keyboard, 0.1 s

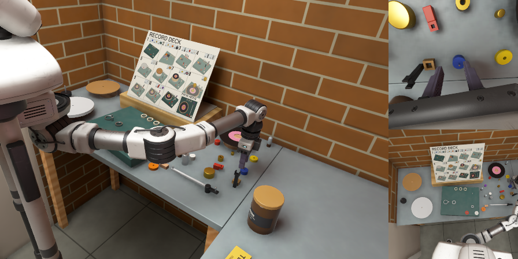R 244 659 855, -1 100 -1, 43 1 90, 40. Base. Camera 719, 4 52 85, 100 -8 0

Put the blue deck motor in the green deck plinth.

> d1
